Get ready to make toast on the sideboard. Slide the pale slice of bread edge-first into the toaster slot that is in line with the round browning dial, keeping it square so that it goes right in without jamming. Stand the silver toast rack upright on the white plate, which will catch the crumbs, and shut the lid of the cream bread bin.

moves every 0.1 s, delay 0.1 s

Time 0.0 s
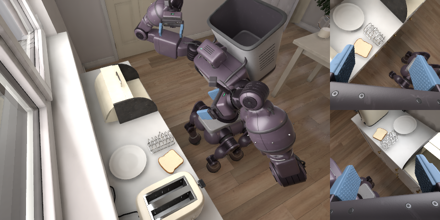C549 R506617477486554417401500516094e461651555 L538630368437567540549494587094e611668320

hold
R501497501e503497504 L501496501
R504490502499500501500e510488513 L503489502499500501500e508488503
R506481503499500502500e518480519 L506480503499500502500e514478505
R507475503e522475521 L507474503e518470508
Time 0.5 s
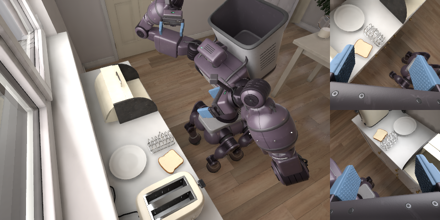C549 R507614478486554417401499516094e463648557 L538627368436566540550496587094e612666320

R505471502500500501500e523473520 L504471501500500501500e521463509
R501473501e521475517 L501473500e521462509
R499477500e518479514 L499477500e518466508
R499481500e516483512 L499481500e516470508
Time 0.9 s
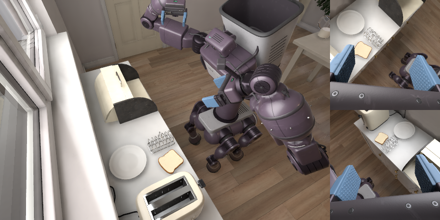C549 R509602479485553417401497516094e472637565 L540614369436565540550496587094e621650324

R500480500e517482511 L500480499e516469508
R500478500e518480512 L500478499e516467509
R499479500e518480512 L499479499e513468508
R496481499500500499500e517481511 L497481499e510471507
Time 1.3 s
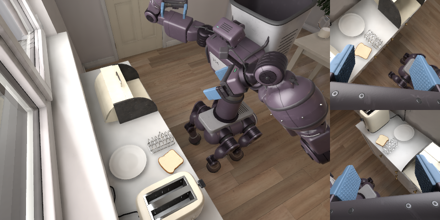C549 R509593479485553417401498516094e480628570 L540605369436565540550496587094e628637328

R495482498e515481509 L496482498500500499500e505474506
R495483498500500499500e514481508 L496484498e502478505
R496488498e513484508 L496489498500499499500e502482504
R496495498500501499500e511489508 L496496498501499499500e503488503
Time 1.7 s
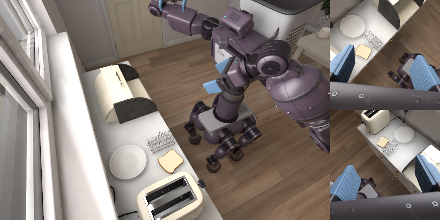C549 R508586478486554417401499516094e486620574 L539598368437566540550496587094e630625330

R496500498501501499500e506495505 L497501498e502495501
hold
hold
hold
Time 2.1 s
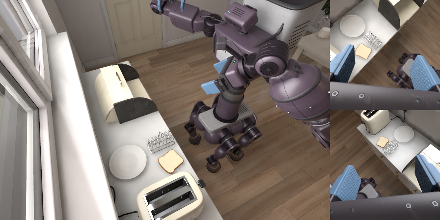C549 R506585477486555417401500516094e489617577 L537598367437566540549494587094e631623331

hold
R501499501 L501498501e505494501
Le512483504
Le517478505
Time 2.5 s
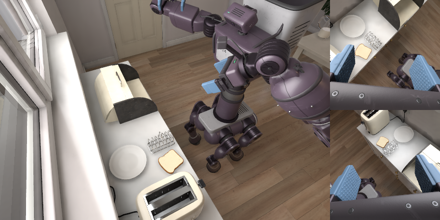C549 R506585477486555417401500517094e489617576 L538598368437566540549494587094e632622331

Le518476507
Le516479507
Le514481507
L499500499e512485506
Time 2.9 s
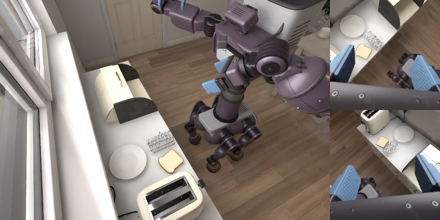C549 R506585477486555417401500517094e489617577 L537598368437567540549494587094e639612334

Le510485506
Le508488505
Le506488505
hold
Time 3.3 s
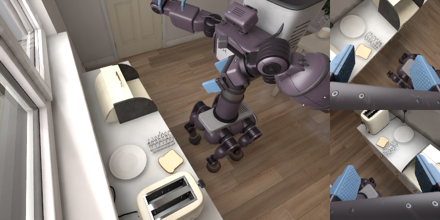C549 R506585478486555417401500517094e489617577 L538598368437566540549494587094e643606337

L501499499e504491504
L502499500e505491504
Le504491504
hold
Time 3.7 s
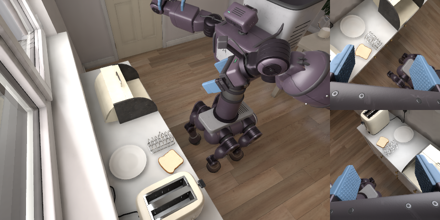C549 R506585477486554417401500517094e489617577 L538598368437566540549494587094e645603338

Le502496502
hold
Le502494503
hold
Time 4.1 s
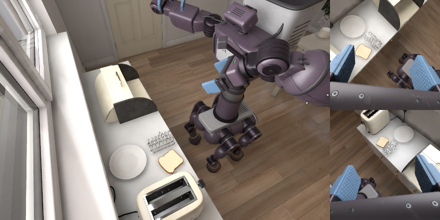C549 R506585477486555417401500517094e489617577 L538598368437566540549494587094e646601339

hold
Le502496502
hold
hold
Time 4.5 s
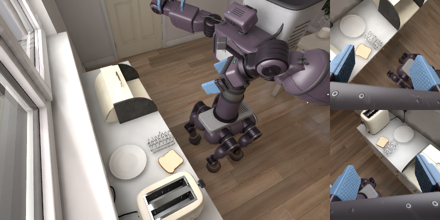C549 R506585477486555417401500517094e489617577 L538598368437566540549494587094e647599340

Le501497502
hold
Le502495503
hold
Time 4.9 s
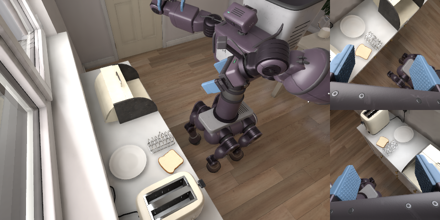C549 R506585477486555417401500517094e489617577 L537598368437566540549494587094e647598340

hold
L500501499e501495503
Le502494503
hold
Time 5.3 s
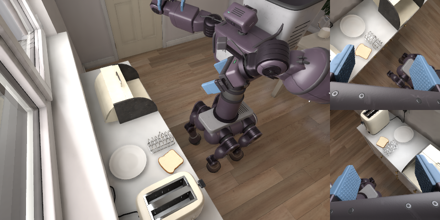C549 R506585477486555417401500517094e489617577 L537598367437566540549494587094e648596341

hold
Le501497502
hold
Le502495503
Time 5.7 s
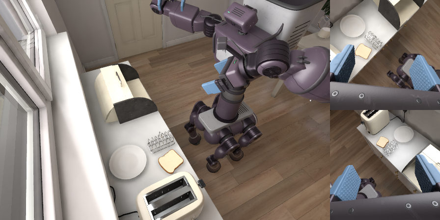C549 R506585477486555417401500517094e489617577 L538598367437566540549494587094e648595342

hold
hold
hold
hold
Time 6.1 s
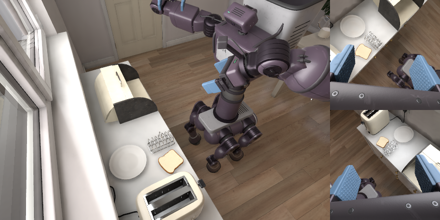C549 R506585477486555417401500517094e489617577 L538598368437566540549494587094e649594343

hold
L488517499503501503500
L475535498507501506500
L469545497510500507500
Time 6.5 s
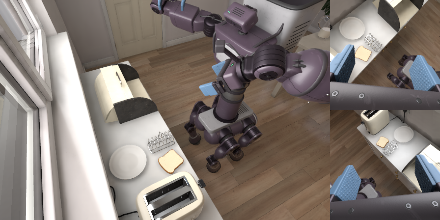C549 R506585478486554417401500517094e489617577 L534602367435563543550493586094e648594342

L470544497510500508500
L472543497509500509500
L473544497509499508500
L474544497508498507500
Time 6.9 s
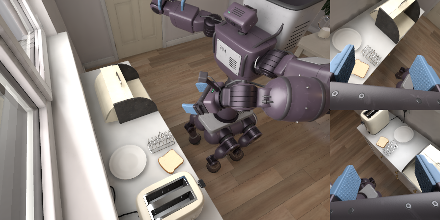C549 R506585478486555417401500517094e489617577 L522621366429549551552487584094e642594340

L475543497508497507500
L477542497507496507500
L479541497507496506500
L481540497506495506500
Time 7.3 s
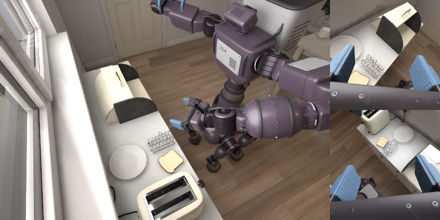C549 R506585477486555417401500517094e489617577 L512639365423536553550482585094e632599337

L482540497505495505500
L484538498505494504500
L485537498505493504500e487534492
L487536498504492504500e490538493
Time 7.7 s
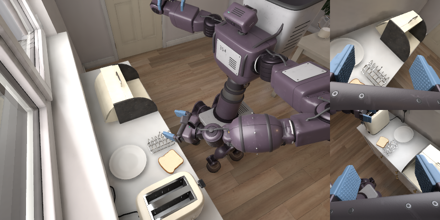C549 R506585477486555417401500517094e489617577 L504655364417526549545479587094e624611333

L487536499504492503500e492541494
L489534499503491501500
L490534498503490500500
L492532498502490499500
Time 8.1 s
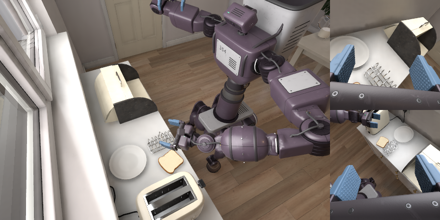C549 R506585477486555417401500517094e489617576 L499670363411521539534475591094e620627330

L493532499501489497500
L495530500501487495500
L497529500500486494500
L499526498500484493500
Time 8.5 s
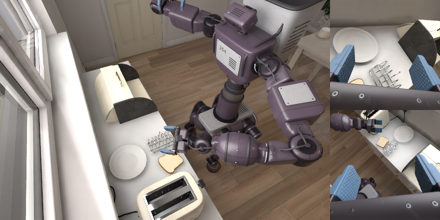C549 R506585477486555417401500517094e489617576 L496684363406526524516472595094e622653332

L499525497499483492500
L501524497499483491500
L502522498499484490500
L504520499499484489500
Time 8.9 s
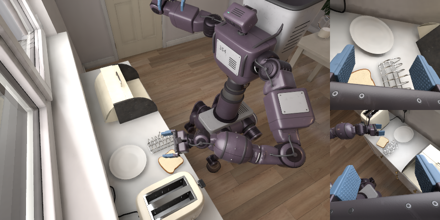C549 R506585477486555417401500517094e489617576 L497694361408538501490473596094e624677340

L504518499499485488500
L505517498499486486500
L506516498500488485500
L506515499501489485500
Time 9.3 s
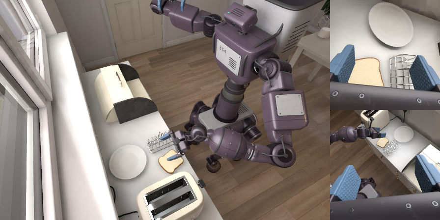C549 R506585477486555417401500517094e489617576 L499702360418555481465478591094e620684344

L507514498501489484500
L506512498501490483500
L506510499502491483500
L506509500503492483500e481498503
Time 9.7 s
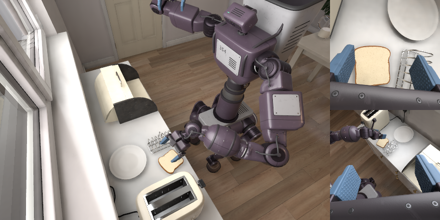C549 R506585477486555417401500517094e489617576 L501708360437573472447487584094e613683344

L507509500504492483500
L506509501504493482500
L505509503504493482500
L502505502503495488500
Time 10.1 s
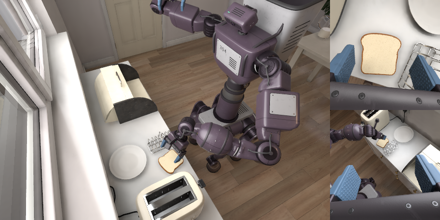C549 R506585477486555417401500517094e489617577 L504711360458586471437495577094e605682345

L501502501
L501500500
hold
L499500499500500500473
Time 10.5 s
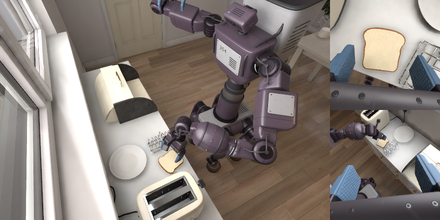C549 R506585477486555417401500517094e489617577 L505713360468591472433500574094e600682346

L491504493
L482509485500500500460
L477513480500500500460
L477515480500500500460
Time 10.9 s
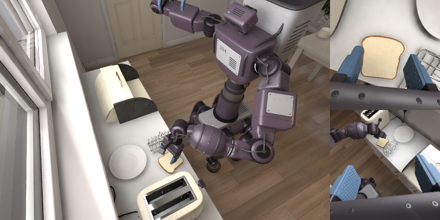C549 R506585477486555417401500517094e489617577 L501715357469591472433500574071e598681347

L479518481500500500469
L481521483
L485527487
L490530491
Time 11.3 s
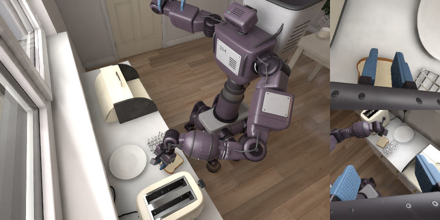C549 R506585477486555417401500517094e489617577 L491724348469591472433500574026e592682349

L495527496
L499520499
L505511504
L510504509
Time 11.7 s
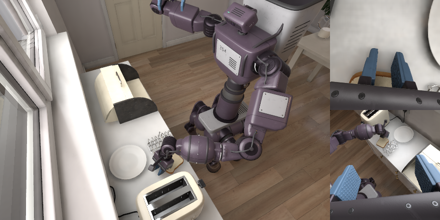C549 R506585477486555417401500517094e489617577 L489734347469591472433500574026e589685353

L514501512
L514501513e514507499
L514501512e513507500
L514500512500500500500
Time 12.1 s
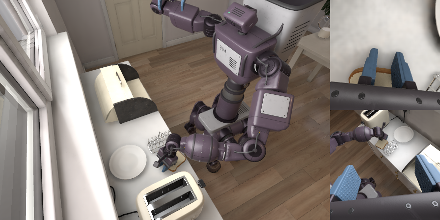C549 R506585477486555417401500517094e489617577 L495735352469591472433500574026e594687352

L514499512
L514501513
L513501512
L514501512
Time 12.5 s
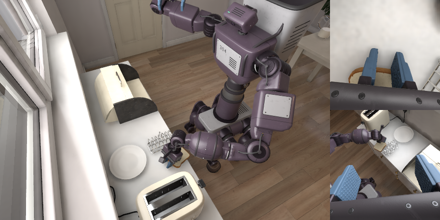C549 R506585477486555417401500517094e489617577 L501735357468591472433500574026e599689352

L510500508
hold
hold
hold
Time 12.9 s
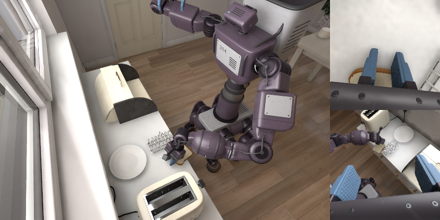C549 R506585477486555417401500517094e489617577 L504735360469591472433500574026e602690351

hold
L498484499
L497470497499501500504
L498464496495506501500
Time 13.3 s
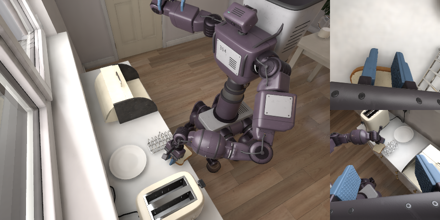C549 R506585477486555417401500517094e489617577 L503730359468591472433500575026e602689351

L502469497492511501508
L505474498490514502500
L506480500489514502504
L509485502488513501500
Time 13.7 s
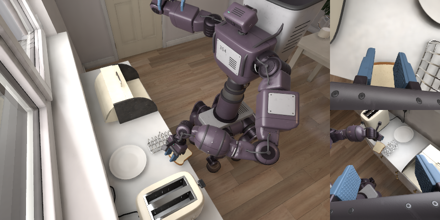C549 R506585477486555417401500517094e489617577 L505718359461586466446509584038e603682345

L510488504487513501503
L512492505487513502500e514494494
L513495506487513502504e515496495
L514498508486513501500
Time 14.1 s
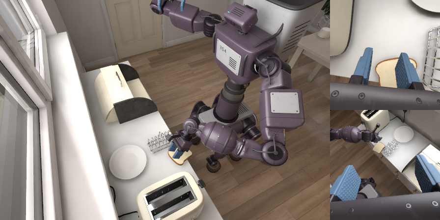C549 R506585477486555417401500517094e489617577 L509713360452578459463525589045e608677342

R500500500 L514500509486513501504
L515502510487513501500
L516504510486513501504
L516506510486513501500
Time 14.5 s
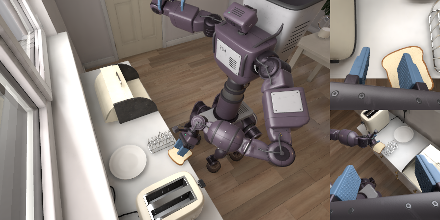C549 R506585477486555417401500517094e489617577 L516713364443568454480543588053e614675340

L515507511486512501504
L514508512486512501500
L515510512486512501503
L514511511486512501500
